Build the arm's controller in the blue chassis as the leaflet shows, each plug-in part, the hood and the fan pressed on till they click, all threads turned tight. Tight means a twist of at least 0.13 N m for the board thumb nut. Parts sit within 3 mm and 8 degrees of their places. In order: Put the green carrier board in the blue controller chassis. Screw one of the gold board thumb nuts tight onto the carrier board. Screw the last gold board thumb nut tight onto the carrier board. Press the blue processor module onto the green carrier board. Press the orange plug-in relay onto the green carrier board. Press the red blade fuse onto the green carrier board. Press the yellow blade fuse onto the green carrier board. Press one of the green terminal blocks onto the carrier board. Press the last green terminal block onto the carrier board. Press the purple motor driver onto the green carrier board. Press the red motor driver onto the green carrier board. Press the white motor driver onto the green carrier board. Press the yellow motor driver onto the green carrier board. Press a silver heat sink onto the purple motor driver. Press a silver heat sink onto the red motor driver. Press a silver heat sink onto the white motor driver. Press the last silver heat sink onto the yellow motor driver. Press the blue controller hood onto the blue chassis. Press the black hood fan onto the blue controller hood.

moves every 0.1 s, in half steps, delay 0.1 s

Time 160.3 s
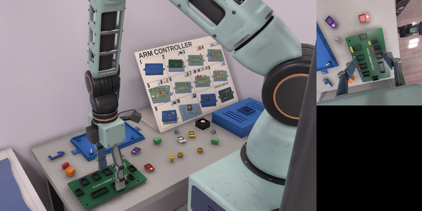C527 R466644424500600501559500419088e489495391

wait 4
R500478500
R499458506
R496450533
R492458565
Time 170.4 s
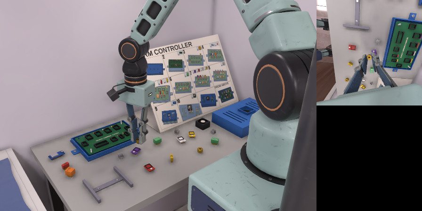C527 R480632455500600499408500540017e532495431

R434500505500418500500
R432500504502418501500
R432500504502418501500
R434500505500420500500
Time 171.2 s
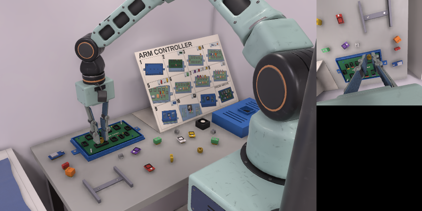C527 R451632457501600499432500427017e522514440

R463514503500456500500
R477522503500474500500
R491520500502488501500
R497512501
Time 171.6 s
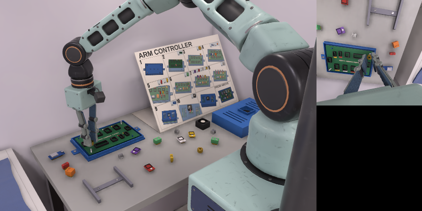C527 R446636457501600499451500413017e518519440

hold
R500502500
hold
hold
R500500500498498499500
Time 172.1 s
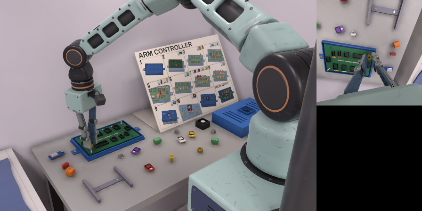C527 R446637457501600500451500413017e518520440

hold
R500502500500500500500
hold
hold
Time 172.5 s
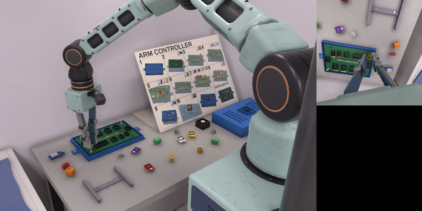C527 R446637457501600499451500413017e518520441

hold
R501500498
R499502497501500503500
R499504497
R500506500
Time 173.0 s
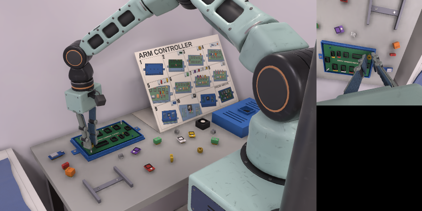C527 R446637457500600500451500413017e518520441

R500508500
R500510500
R500510500
R500508500
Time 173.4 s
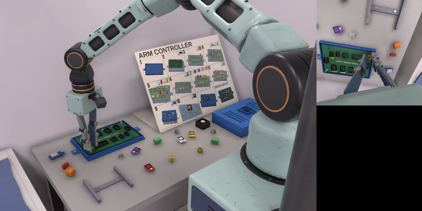C527 R446639457500600500451500413017e518521441

R500508500
R500506500
R500504500
hold
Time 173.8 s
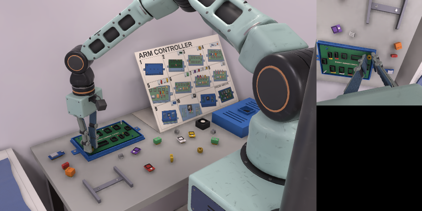C527 R446640457500600500451500413017e517522441

hold
R500502500500546500500
R500502500500592500500
R500502500500610500500
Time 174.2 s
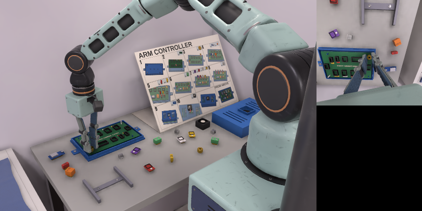C527 R446640457500600500425500434017e516520439

R500502500500610500500
R500502500500608500500
R500500500500610500500
R500500500500610500500
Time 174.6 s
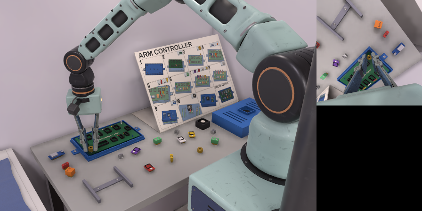C527 R446640457500600500401500510017e511516435

R500500500499610502500
R500500500499610502500
R500500500500608500500
R501500498500608500500
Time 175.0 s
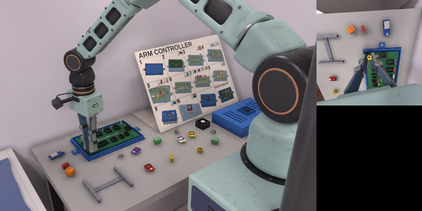C527 R446641457500600499441500581017e506512429

R501500498500608500500
R499500497500608500500
R499500497500608500500
R499500497498608499500
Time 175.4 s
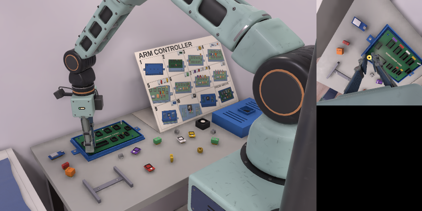C527 R446641457499600500520500598017e500510423

R499500497498606499500
R499498497498610499500
R499498497499608502500
R499498497499608502500
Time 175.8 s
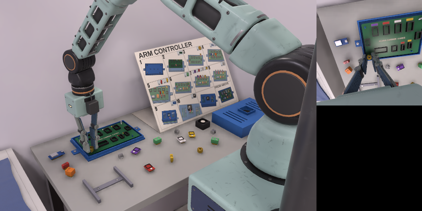C527 R446641457500600500586500552017e495509417

R497498497499608502500
R497498497499608502500e480502477
R497498497499608502500
R497498497499608502500
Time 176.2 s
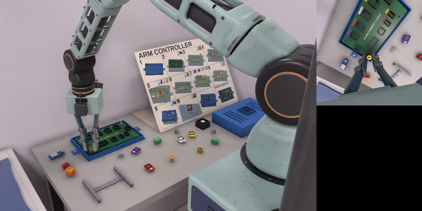C527 R446641457500600500596500473017e490510412

R497498497499610502500
R495498496499606502500
R495498496499608502500
R495498496500610500500
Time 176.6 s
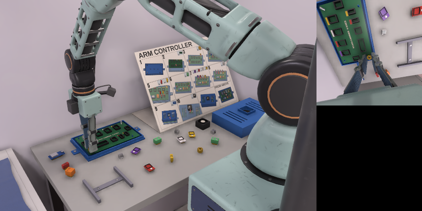C527 R446641457500600500545500411017e485511405

R495498496500610500500
R495498496499608502500
R495498496499608502500
R495498496499608502500
